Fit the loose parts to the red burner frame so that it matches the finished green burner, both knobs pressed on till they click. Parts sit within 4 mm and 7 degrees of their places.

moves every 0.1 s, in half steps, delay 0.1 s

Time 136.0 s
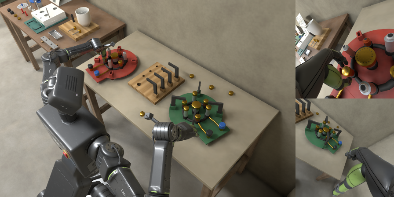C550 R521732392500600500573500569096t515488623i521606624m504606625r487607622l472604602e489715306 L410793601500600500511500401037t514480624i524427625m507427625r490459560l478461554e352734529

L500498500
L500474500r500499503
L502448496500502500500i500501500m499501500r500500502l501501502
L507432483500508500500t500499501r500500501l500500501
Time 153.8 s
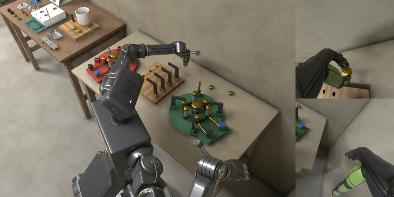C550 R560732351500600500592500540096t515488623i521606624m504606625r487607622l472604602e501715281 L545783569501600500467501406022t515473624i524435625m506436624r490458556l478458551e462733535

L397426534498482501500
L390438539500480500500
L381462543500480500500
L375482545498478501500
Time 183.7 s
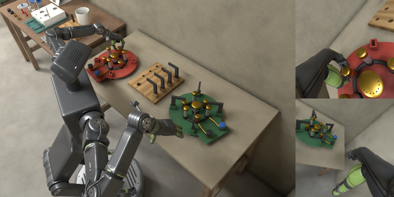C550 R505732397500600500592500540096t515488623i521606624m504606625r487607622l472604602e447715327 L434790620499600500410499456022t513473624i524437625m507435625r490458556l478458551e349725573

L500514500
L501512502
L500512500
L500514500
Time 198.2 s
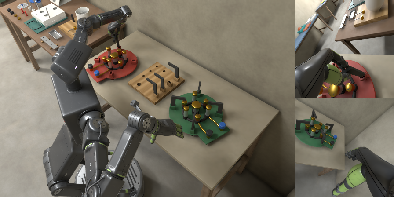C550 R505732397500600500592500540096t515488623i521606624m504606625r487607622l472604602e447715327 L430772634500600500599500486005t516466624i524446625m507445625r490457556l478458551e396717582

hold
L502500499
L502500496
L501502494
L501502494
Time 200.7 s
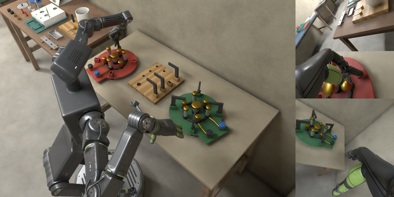C550 R505732397500600500592500540096t515488623i521606624m504606625r487607622l472604602e447715327 L430780633500600500599500486004t516465624i524446625m506445625r490457556l478458551e397721583

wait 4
L499502498t502484495i498511496m500505498
Lt501493498i499504498m500502499
Lt500501500i500499500m500499500
Lt500503500i500497500m500497500
Lt500505500i500496500m500495500
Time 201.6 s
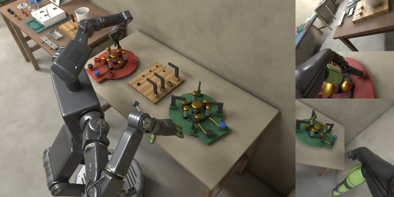C550 R505732397500600500592500540096t515488623i521606624m504606625r487607622l472604602e447715327 L430780633500600500599500486006t515466625i524445625m506444625r490457556l478458551e396721583

Lt500507500i500490500m500491500r500501504l501502502
Lt500504500i500492500m500493500l500501502
Lt500501500r500503504l501502506
Lt500498500r500501505l500500504
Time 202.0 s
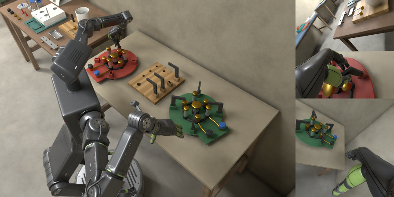C550 R505732397500600500592500540096t515488623i521606624m504606625r487607622l472604602e447715327 L430780633500600500599500486021t515473625i524436625m506436625r490458559l478459553e396721583

Lr500501505l500501502
Lr500500504l500500502
hold
hold
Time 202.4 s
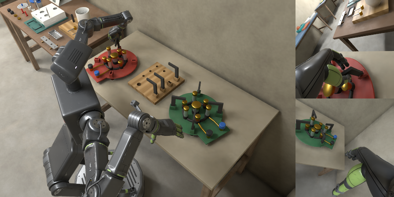C550 R505732397500600500592500540096t515488623i521606624m504606625r487607622l472604602e447715327 L430780633500600500599500486021t515471625i524435625m506435625r490460565l478460557e396721583

L500474500r500500501l501500501
L503448498500502500500i500501500m500501500
L512438489500508500500l500500501
L525442477500518500500
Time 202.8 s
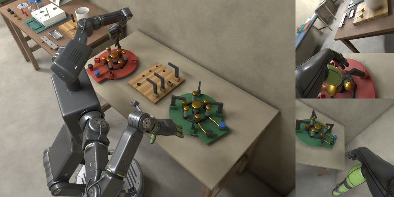C550 R505732397500600500592500540096t515488623i521606624m504606625r487607622l472604602e447715327 L431773632500600500599500485020t515471625i524435625m506435625r490460566l479460559e396719583

L558452457500536500500l500501501
L585466437501554502500e511476495
L599480425501562502500e521472492
L602492423500564500500
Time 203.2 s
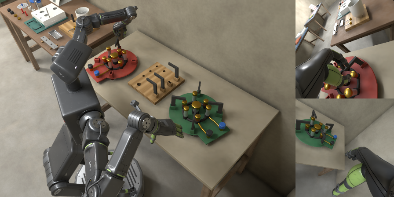C550 R505732397500600500592500540096t515488623i521606624m504606625r487607622l472604602e447715327 L445764622500600501590500456020t515471625i524436625m506436625r490460566l478461560e396714582

L602500423498566501500
L602502423500566500500
L602502423499566498500
L601502424499566498500e544484486
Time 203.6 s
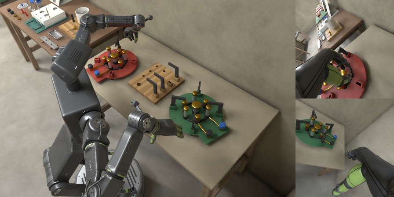C550 R505732397500600500592500540096t515488623i521606624m504606625r487607622l472604602e447715327 L466763605500600501558501419020t515471625i524436625m506436625r490460566l478461560e404711580

L601502424500566500500e549482483
L602500423500566500500e552486480
L602500423499564498500e551490479
L601502424499564498500e550492477
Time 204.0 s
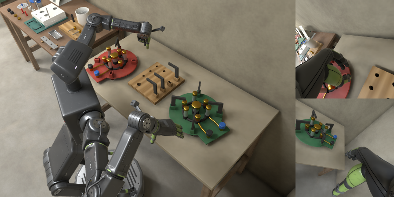C550 R505732397500600500592500540096t515488623i521606624m504606625r487607622l472604602e447715327 L488763588499600500512501401020t515471625i524436625m506436625r490460566l478461560e414707576

L601502424500566500500e550496477
L601502424499566498500e551502476
L602506426500566497500e550506474
L598512428500564497500e551510471
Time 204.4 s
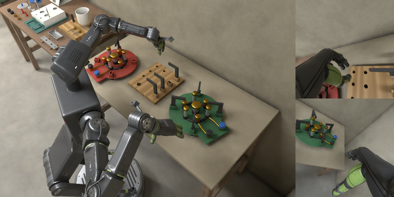C550 R506732397500600500592500540096t515488623i521606624m504606625r487607622l472604602e447715327 L510763570499600500464500407020t515471625i524436625m506436625r490460566l478461560e426707570

L590520434499558498500e549516473
L576530444499550498500e544522476
L551536464500534497500e530520484
L528536480500518497500
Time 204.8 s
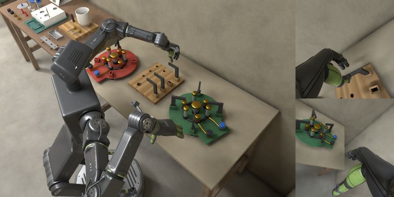C550 R506732397500600500592500540096t515488623i521606624m504606625r487607622l472604602e447715327 L528768556499600500430500429020t515471625i524436625m506436625r490460566l478461560e437710564

L511524495
hold
L498502504499500498500
L497502502
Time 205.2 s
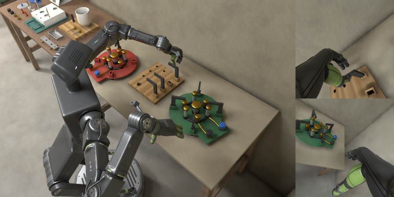C550 R506732397500600500592500540096t515488623i521606624m504606625r487607622l472604602e447715327 L530772555500600500426500432020t515471625i524436625m506436625r490460566l478461560e439712563

L497504502
L495514506500500500500
L491526509500502500500
L493536507
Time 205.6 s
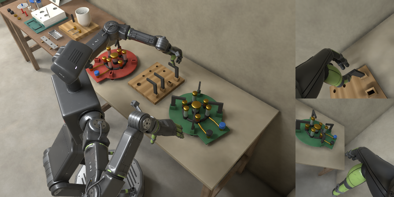C550 R506732397500600500592500540096t515488623i521606624m504606625r487607622l472604602e447715327 L530774555500600500426500433020t515471625i524436625m506436625r490460566l478461560e439713563

L495536503t500494500i500505500m500505500
L497534502
L498530501t500494500i500506500m500505500
L498520501t500495500i500506500m500505500
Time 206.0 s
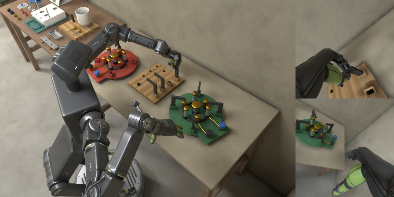C550 R506732397500600500592500540096t515488623i521606624m504606625r487607622l472604602e447715327 L529781556500600500426500433010t515466625i524440626m506440625r490460566l478461560e439717564

Lt500495500i500506500m500505500
Lt500498499i499502499m500501499
Lt500491497i498504498m500503498r500500499l500499499
Lt501484494i498507497m499506497r500500497l501500497
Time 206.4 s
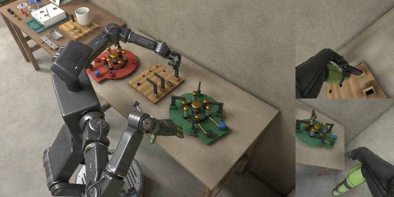C550 R505732397500600500592500540096t515488623i521606624m504606625r487607622l472604602e447715327 L529782556500600500426500433007t515465625i524443626m506443625r490460566l478461560e439718564

Lt502480492i498510496m499508496l501499497
Lt502481493r500500497
Lm500509496r500500497l501499498
L498500501r500500497l500500498
Lr500500497l500500498
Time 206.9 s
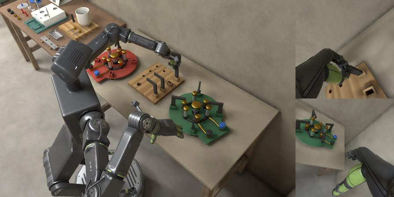C550 R506732397500600500592500540096t515488623i521606624m504606625r487607622l472604602e447715327 L529783556500600500426500433005t515463624i524443625m506443625r490460562l479460556e439718564

hold
Lm499508496r500499497l500499498
hold
hold
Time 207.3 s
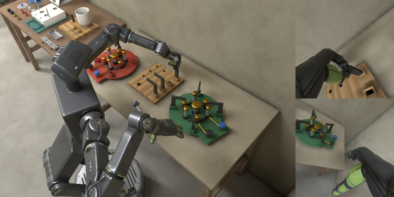C550 R506732397500600500592500540096t515488623i521606624m504606625r487607622l472604602e447715327 L529783556500600500426500433005t515463624i524444625m506443625r490459559l479459553e439718564

L498494501r500499498l500499498
L498488501
L498476501
L497470500r499499499
